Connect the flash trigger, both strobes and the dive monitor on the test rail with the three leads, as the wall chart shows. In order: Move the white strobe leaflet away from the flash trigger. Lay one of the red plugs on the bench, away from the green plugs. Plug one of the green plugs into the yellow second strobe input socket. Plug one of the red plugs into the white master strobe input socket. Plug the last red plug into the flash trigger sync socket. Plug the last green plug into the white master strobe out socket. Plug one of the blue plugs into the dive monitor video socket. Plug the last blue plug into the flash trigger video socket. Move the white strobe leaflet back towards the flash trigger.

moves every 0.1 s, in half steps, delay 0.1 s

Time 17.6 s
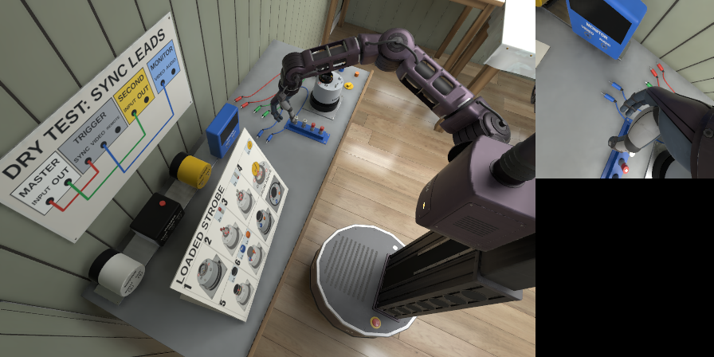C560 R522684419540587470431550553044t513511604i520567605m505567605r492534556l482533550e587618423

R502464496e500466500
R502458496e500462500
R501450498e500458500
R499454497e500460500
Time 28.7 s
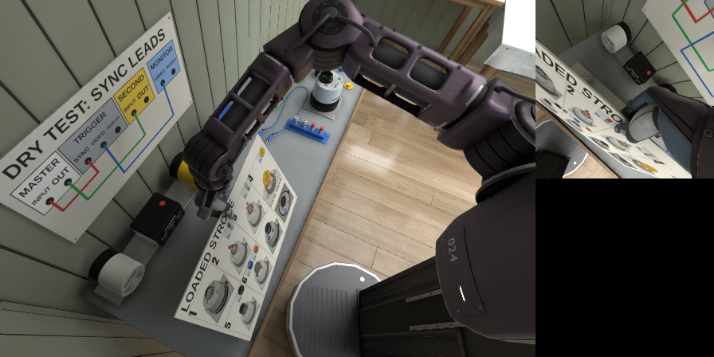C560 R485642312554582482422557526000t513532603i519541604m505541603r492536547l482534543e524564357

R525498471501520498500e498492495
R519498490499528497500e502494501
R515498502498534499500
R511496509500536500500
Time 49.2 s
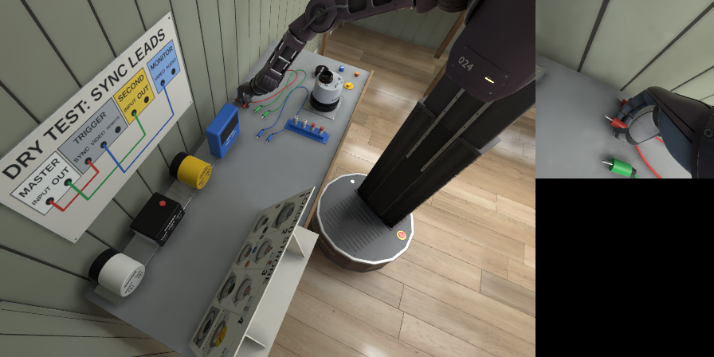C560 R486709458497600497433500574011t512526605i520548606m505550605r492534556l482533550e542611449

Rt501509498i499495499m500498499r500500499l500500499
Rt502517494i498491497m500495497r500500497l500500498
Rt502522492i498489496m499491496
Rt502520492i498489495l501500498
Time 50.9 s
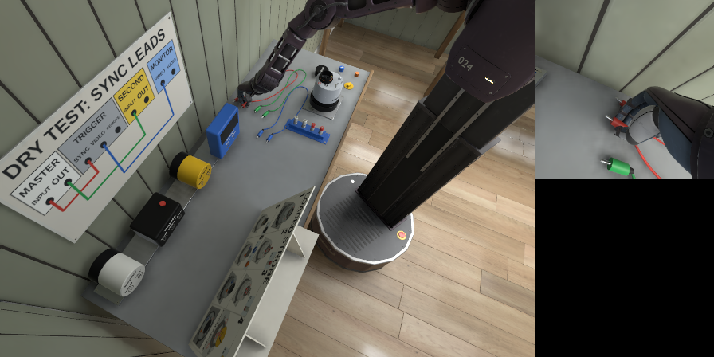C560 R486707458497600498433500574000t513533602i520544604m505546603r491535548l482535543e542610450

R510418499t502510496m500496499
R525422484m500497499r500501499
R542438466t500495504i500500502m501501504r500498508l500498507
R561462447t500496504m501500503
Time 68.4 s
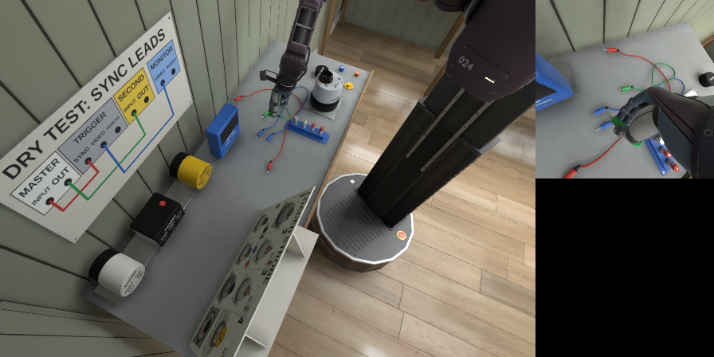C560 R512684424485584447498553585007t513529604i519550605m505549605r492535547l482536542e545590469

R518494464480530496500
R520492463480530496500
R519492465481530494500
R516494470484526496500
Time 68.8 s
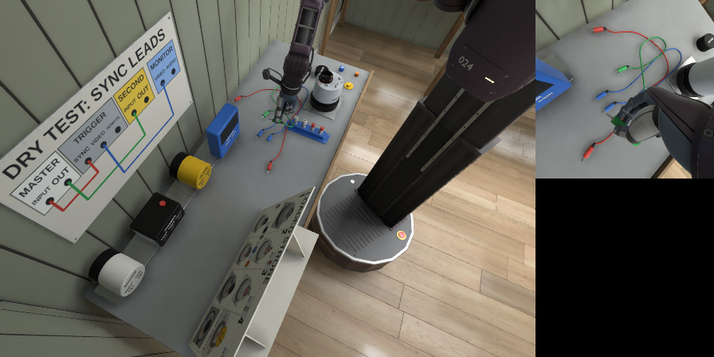C560 R516682416475576440518565574007t513529604i519550605m505549605r492535547l482536542e545590469

R514494475488520498500
R510496482492514498500
R506498489494508499500
hold
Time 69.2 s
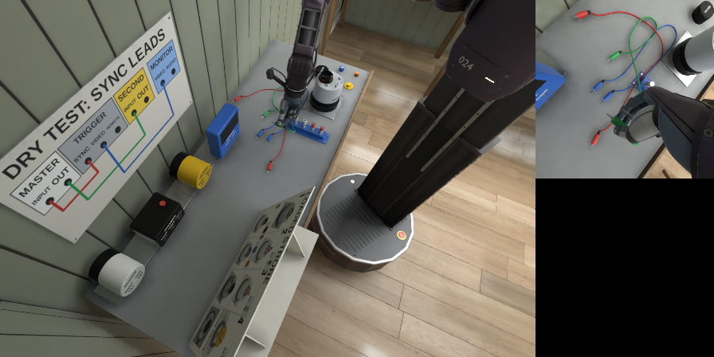C560 R518682412468571437529570565007t513529604i519550605m505549605r492535547l482536542e545591469

hold
hold
B502502500
B510506500
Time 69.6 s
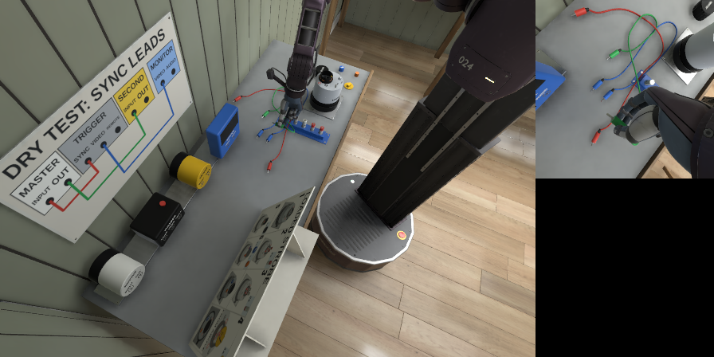C560 R518681411468571437530571564007t513529604i519550605m505549605r492535547l482536542e545591469

R502498496 B520512500
B530519501
B539524501
B546528501
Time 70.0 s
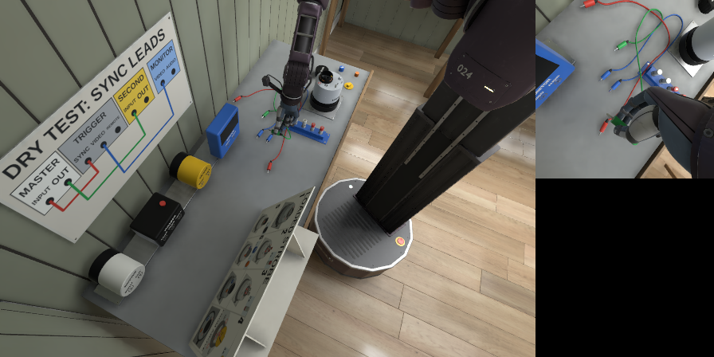C560 R513681401468570437530571564007t513529604i519550605m505549605r492535547l482536542e541591460

B550531501
B553533501
B553534501
B551532501
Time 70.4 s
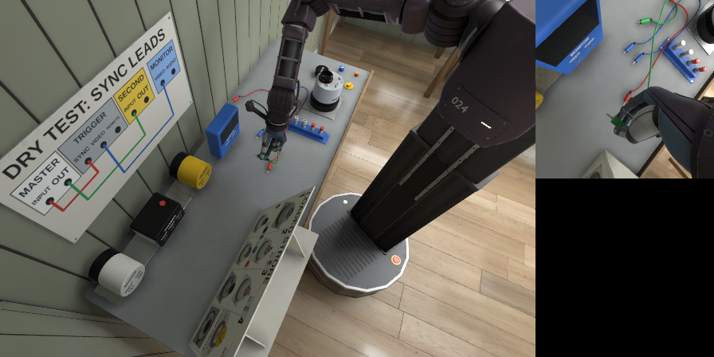C560 R502681376468571437529571564007t513529604i519550605m505549605r492535547l482536542e531591437

B548530501
B542526501
B534521500
B524515500
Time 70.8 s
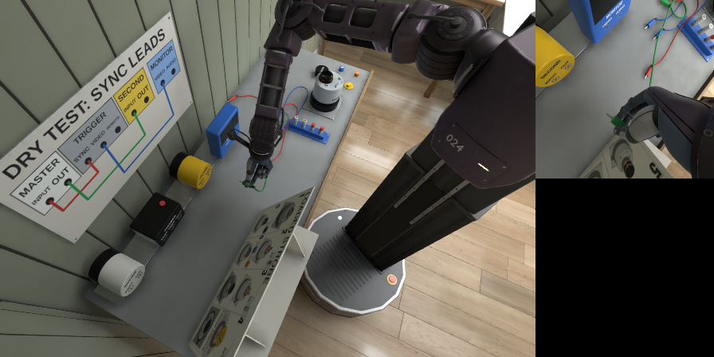C560 R492682353469571437529571565007t513529604i519549605m505549605r492535547l482536542e521591413

B514509500
R505498503
hold
hold
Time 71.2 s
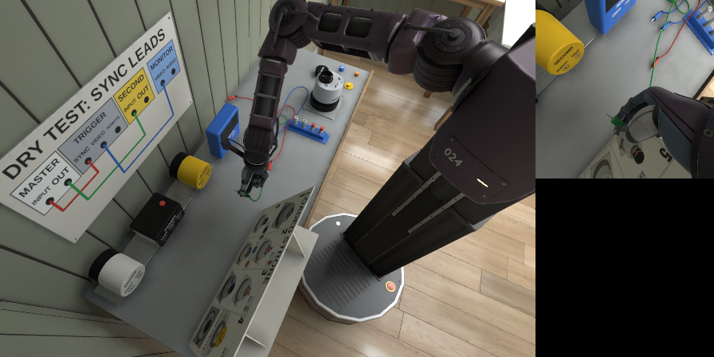C560 R490681348468571437529571564007t513529604i519550605m505549605r492535547l482536542e518591406

hold
hold
hold
hold
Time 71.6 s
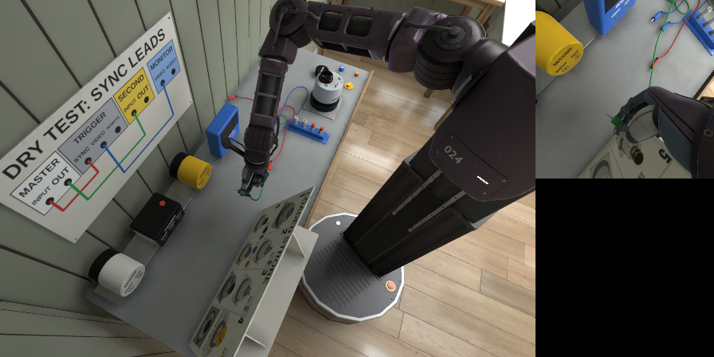C560 R490681348468571437529571564007t513529604i519550605m505549605r492535547l482536542e517591406

hold
R501530507
R498560512
R491568511
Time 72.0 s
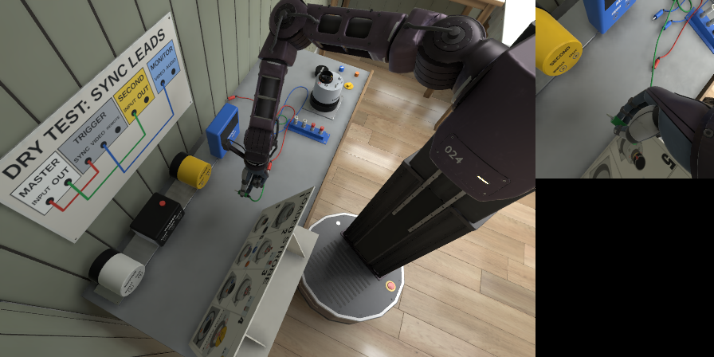C560 R490686349468571437529571564007t513529604i519550605m505549605r492535547l482536542e517592405

R488560509
R485546506
R487534502
R490520501
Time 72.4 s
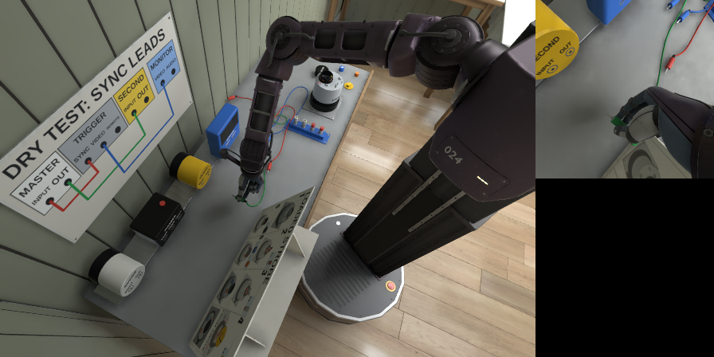C560 R487698351469571437529571564007t513529604i519550605m505549605r492535547l482536542e516599400

R494510499
R498504499
hold
hold
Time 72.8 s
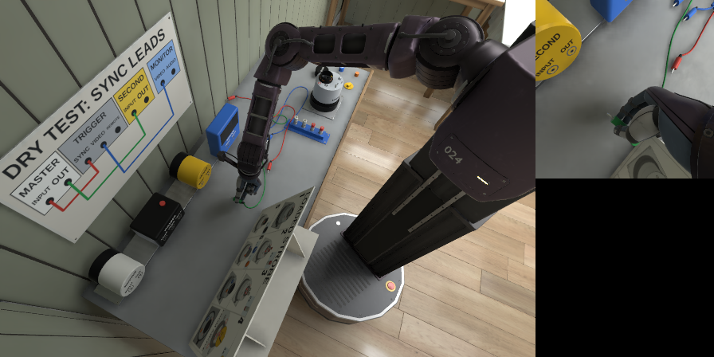C560 R486700351468571437529571564007t513529604i519550605m505549605r492535547l482536542e516601398

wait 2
R485500506
R469500515
R451500523
R441498529
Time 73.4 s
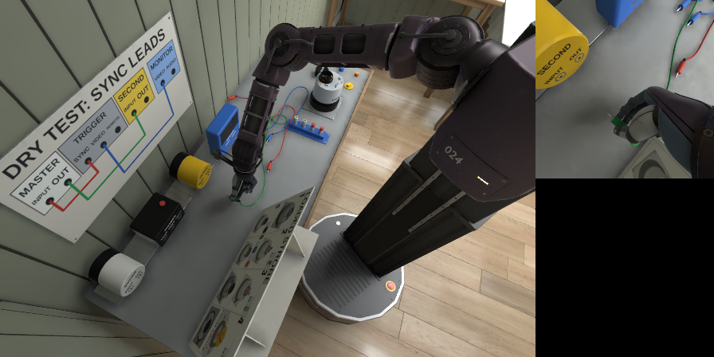C560 R481700353469571437529571564007t513529604i519550605m505549605r492535547l482536542e515601397

R441498529
R449500527
R460500519
R472498514501500503500
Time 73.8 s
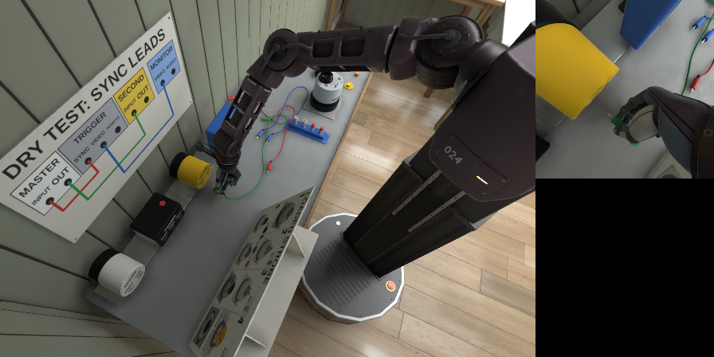C560 R469701359469571437530571564007t513529604i519550605m505549605r492535547l482536542e515603395

R482498508
R490498506
R496498503
hold
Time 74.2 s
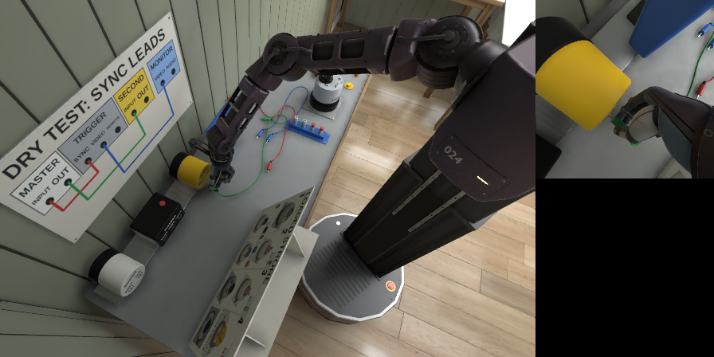C560 R465700361468570437529571564007t513529604i519550605m505549605r492535547l482536542e515604393

hold
R500498500
R495498502
R494500503
R494500503
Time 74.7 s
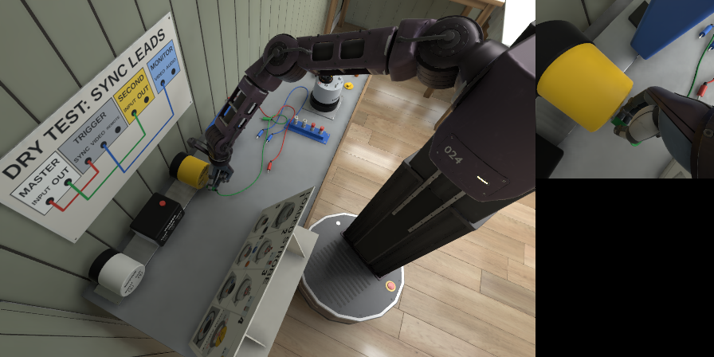C560 R463700362468570437529571564007t513529604i519550605m505549605r492535547l482536542e515605392

R494498503
R494496503
hold
R498500499
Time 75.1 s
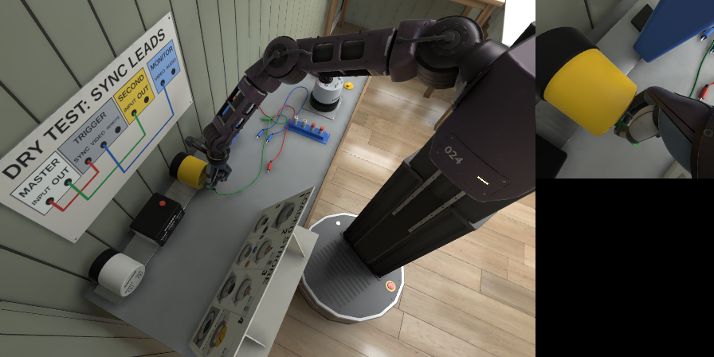C560 R462700362468570437529571564007t512529604i519549605m505549605r492535547l482536542e515605392

hold
hold
R497498501
R494498503
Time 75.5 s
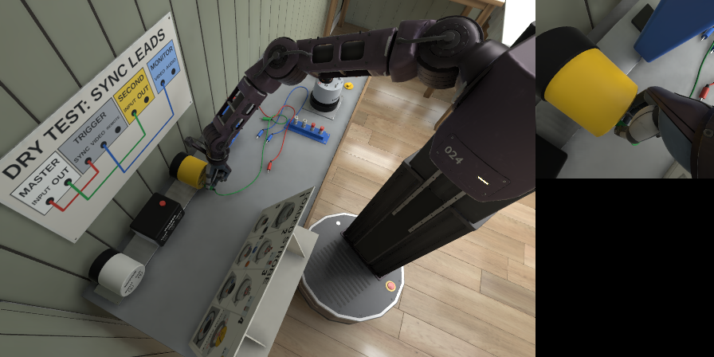C560 R462700362468571437529571564007t512529604i519549605m505549605r492535547l482536542e515606392

R491498504
R491498504
R494498503
R495498502
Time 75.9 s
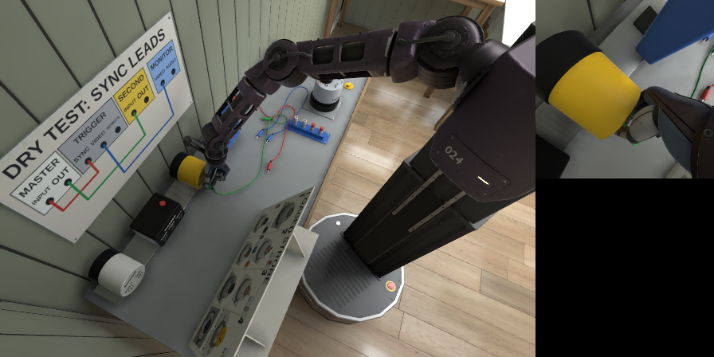C560 R461701363468571437529571564007t511529604i519549605m505549605r492535547l482536542e515606391

hold
Rt505519492m499491496r499501500
Rt506520492i499491496m499490496
R500498500
R503498499t504516494i499493497m500492497
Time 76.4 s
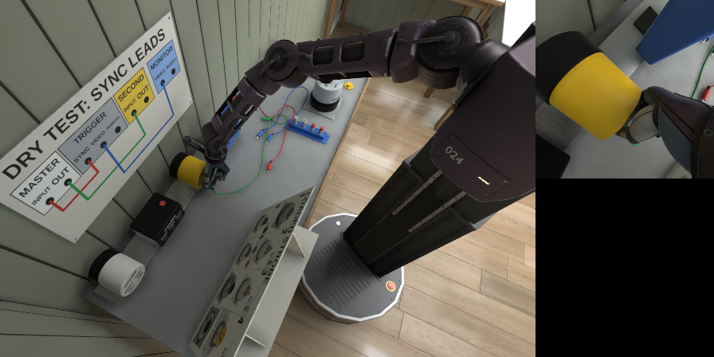C560 R461701363468570437529571564007t511529604i519549605m504549605r491536547l482536542e515607390

R503498499t501506499i500498500m500498499
Rt499499500i500501500m500501500
R501498498t499497500i500503500m500504500
Rt499496500i500505500m500505500
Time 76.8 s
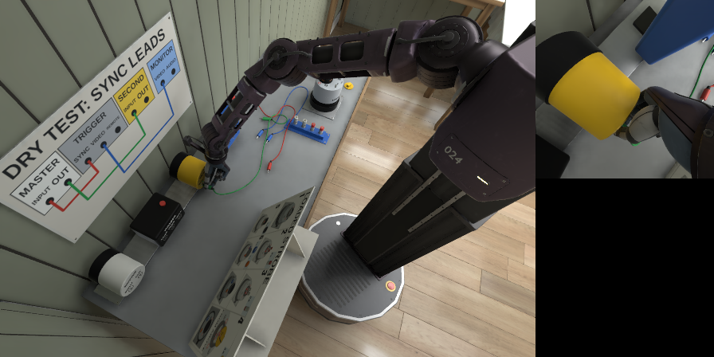C560 R461700363468570437529571564010t511527605i520550605m504550606r491536547l481536542e515606391

Rt500497499
Rm500503500r500500501l500500501
Rt501498500r500500503l501498503
Ri500501500r500499503l501498505
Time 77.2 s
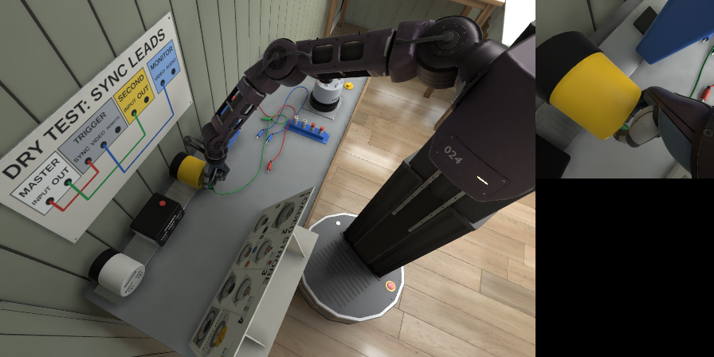C560 R461700363468570437529571564018t511524604i520554605m505555605r491536548l482535544e515606391

Rt501499501m501501500r500498506l500499503
Rt501500500l501498503
Rr500501503l501499503
R504498497499500497500r500500502
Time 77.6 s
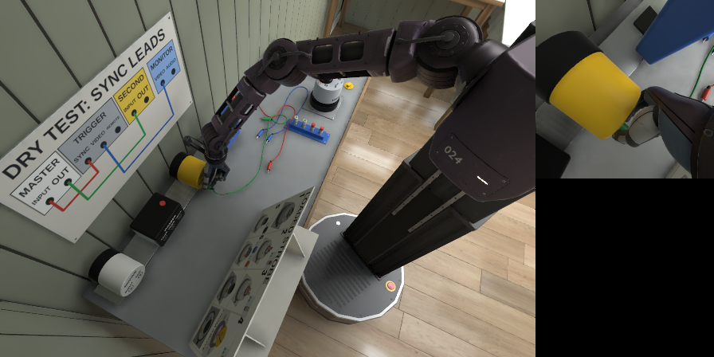C560 R461700363468570437529571564020t512523605i520555605m505556605r491534553l482533548e514606391

R510498494496508491500
R516500491493518484500l500500501
R519500490491522479500r500500501
R522498489489520478500
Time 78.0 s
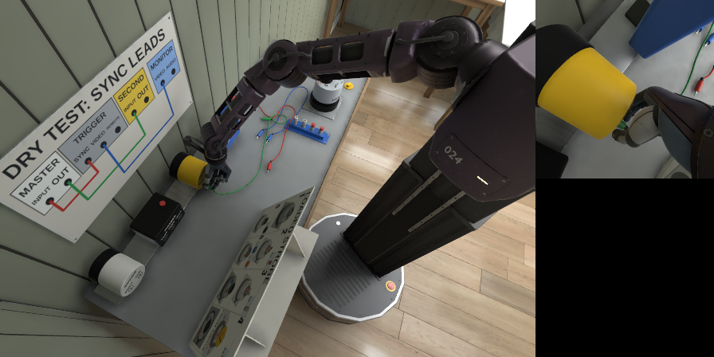C560 R463701362468571437540570559020t512523604i520555605m506556605r491534555l482533550e515607391

R523498487489520478500
R518500487490520481500
R511500492493512487500
R505498498
